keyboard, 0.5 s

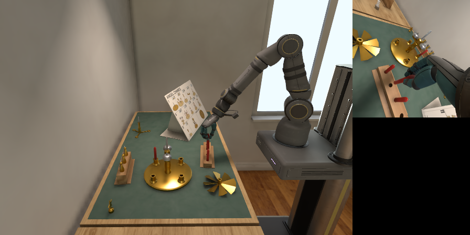R 149 487 867, 0 100 0, -93 0 -37, 5, tips 13 29 104, 20 45 105, 6 48 105. Base. Camera 1414, -1 40 92, 100 1 0

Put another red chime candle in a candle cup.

> a29 r94 s44 e5 x5 thumb -1 3 -1 middle 0 -2 -1
